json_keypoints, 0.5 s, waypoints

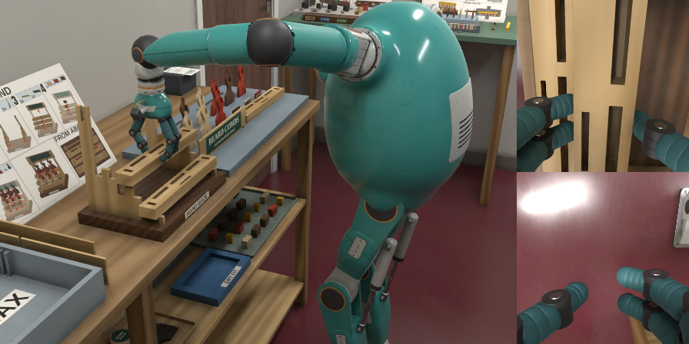R 12 -390 490, 0 -2 -100, 0 100 -2, 21, tips 0 -20 146, 12 18 146, -12 18 146. L 324 563 1000, 0 1 -100, 99 17 1, 36, tips 0 27 145, 12 -26 147, -12 -26 146. Base. Camera -600 1567 1586, 49 -76 -43, -84 -54 -1
{"right": {"points": [11.5, -388.1, 609.7, 12.1, -410.6, 490.1, 12.1, -369.7, 489.4], "thumb": [0.0, -19.6, 145.7], "index": [11.5, 18.4, 146.5], "middle": [-11.5, 18.4, 146.5]}, "left": {"points": [323.1, 562.5, 1119.5, 351.2, 567.9, 999.6, 296.0, 558.5, 999.4], "thumb": [0.0, 27.1, 144.8], "index": [11.5, -26.0, 146.5], "middle": [-11.5, -26.0, 146.3]}, "base": [0.0, 0.0, 0.000]}

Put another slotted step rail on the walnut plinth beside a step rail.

{"right": {"points": [14.6, -387.6, 610.7, 15.1, -410.2, 491.1, 15.1, -369.0, 490.4], "index": [11.5, 18.3, 146.4], "middle": [-11.5, 18.3, 146.4]}, "left": {"points": [323.7, 562.7, 1111.7, 344.7, 566.8, 991.8, 303.8, 559.9, 991.5], "thumb": [0.0, 5.0, 136.6], "index": [11.5, -8.1, 140.8], "middle": [-11.5, -8.0, 140.9]}, "base": [0.3, -0.4, 0.000]}
